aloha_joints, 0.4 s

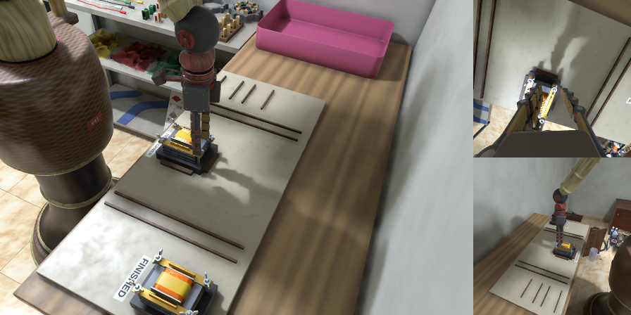R joints 2 16 37 92 0 37 -24, 562 -20 116, -4 1 -100, 37 -93 -2, 45. Torso joints 264. Base. Camera 875 -547 692, -26 64 -72, 91 41 4
[0.042, 0.281, 0.644, 1.605, 0.007, 0.643, -0.427, 0.34, 0.264, 0.000, 0.000, 0.000]

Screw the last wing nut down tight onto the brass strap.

[0.029, 0.314, 0.623, 1.572, 0.019, 0.731, -1.183, 0.34, 0.264, 0.000, 0.000, 0.000]
